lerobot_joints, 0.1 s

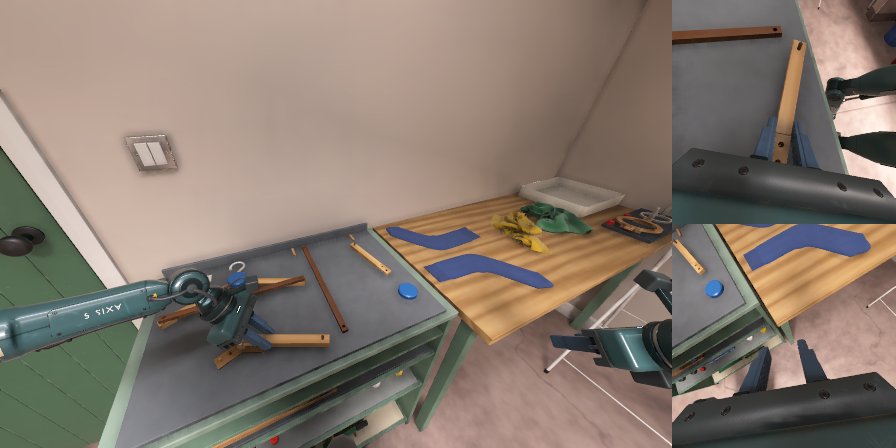R joints -18 43 39 134 -122 92 5, 362 -412 152, 57 5 -82, 8 -100 0, 38. L joints 66 61 -86 108 -79 52 -53, 417 167 49, 2 -57 -82, -100 -3 -1, 21. Torso joints 385. Base. Camera 119 2 536, 85 2 -52, 2 -100 0
{"right_j1.pos": -17.9, "right_j2.pos": 43.3, "right_j3.pos": 39.0, "right_j4.pos": 134.0, "right_j5.pos": -121.6, "right_j6.pos": 92.1, "right_j7.pos": 4.8, "right_grip.pos": 34, "left_j1.pos": 65.9, "left_j2.pos": 61.0, "left_j3.pos": -86.4, "left_j4.pos": 107.6, "left_j5.pos": -79.1, "left_j6.pos": 51.9, "left_j7.pos": -52.7, "left_grip.pos": 19, "t1.pos": 384.8, "forward.pos": 0.0, "left.pos": 0.0, "turn_left.pos": 0.0}

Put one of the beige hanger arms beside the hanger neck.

{"right_j1.pos": -17.9, "right_j2.pos": 43.3, "right_j3.pos": 39.0, "right_j4.pos": 134.0, "right_j5.pos": -121.6, "right_j6.pos": 92.1, "right_j7.pos": 4.8, "right_grip.pos": 34, "left_j1.pos": 65.3, "left_j2.pos": 60.6, "left_j3.pos": -86.6, "left_j4.pos": 107.0, "left_j5.pos": -79.2, "left_j6.pos": 51.4, "left_j7.pos": -53.3, "left_grip.pos": 0, "t1.pos": 384.9, "forward.pos": 0.0, "left.pos": 0.1, "turn_left.pos": 0.0}
